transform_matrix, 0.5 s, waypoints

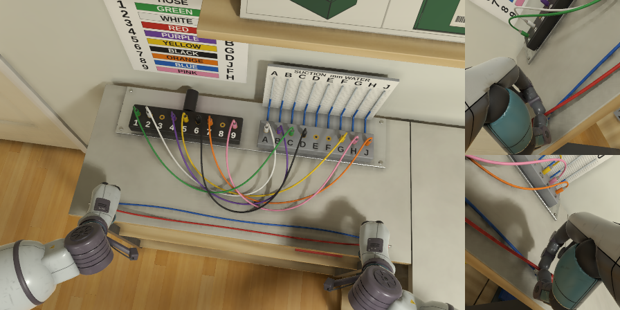R 673 -347 35, 8 -38 -92, 100 1 8, 0, tips 25 48 134, 29 66 136, 9 56 78. L 657 381 35, 4 38 -92, -100 -4 -6, 0, tips 25 -49 134, 28 -67 136, 9 -56 78. Base. Camera 478 -9 1094, 34 6 -94, 16 -99 -1
right matrix: 0.017 0.997 0.077 0.673 0.927 0.013 -0.375 -0.347 -0.375 0.078 -0.924 0.035; gripper: 0.000; thumb: 0.025 0.048 0.134; index: 0.029 0.066 0.136; middle: 0.009 0.056 0.078
left matrix: 0.059 -0.997 0.040 0.657 -0.924 -0.039 0.380 0.381 -0.377 -0.060 -0.924 0.035; gripper: 0.000; thumb: 0.025 -0.049 0.134; index: 0.028 -0.067 0.136; middle: 0.009 -0.056 0.078
base: 0.000 0.000 0.000

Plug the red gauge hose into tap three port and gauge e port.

right matrix: 0.006 0.997 0.072 0.688 0.978 0.009 -0.209 -0.335 -0.209 0.072 -0.975 0.077; thumb: 0.026 0.061 0.127; index: 0.030 0.055 0.129; middle: 0.009 0.055 0.079
left matrix: 0.051 -0.998 0.046 0.674 -0.976 -0.040 0.215 0.376 -0.213 -0.056 -0.976 0.078; thumb: 0.025 -0.061 0.127; index: 0.030 -0.056 0.130
base: 0.001 0.000 0.000
